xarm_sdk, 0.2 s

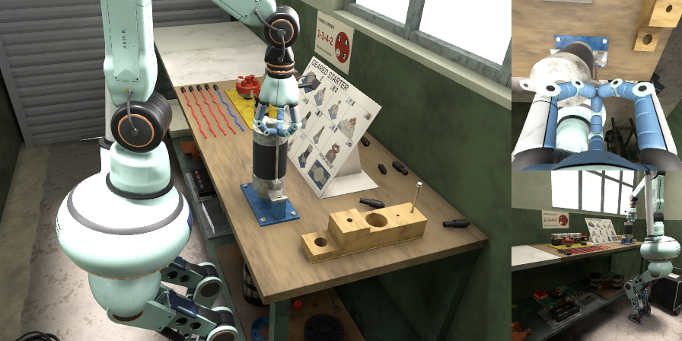R 265 -97 1023, 0 0 -100, -47 -88 0, 4, tips 0 -10 132, 9 5 133, -9 5 133. Base. Camera -69 -933 1509, 26 79 -55, 95 -31 0
arm.set_servo_cartesian([264.9, -96.6, 1022.9, 179.9, -0.1, -27.9])
arm.set_gripper_position(26)
arm.move_thumb(0.0, -9.8, 132.3)
arm.move_index(8.9, 5.2, 132.5)
arm.move_middle(-9.0, 5.0, 132.6)
base.move(0.0, 0.0, 0.0)

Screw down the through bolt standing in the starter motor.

arm.set_servo_cartesian([264.7, -96.7, 1022.1, 179.9, -0.1, -56.9])
arm.set_gripper_position(0)
arm.move_thumb(0.0, 3.1, 122.2)
arm.move_index(-9.1, -5.8, 115.5)
arm.move_middle(9.0, -6.0, 115.6)
base.move(0.0, 0.2, 0.0)
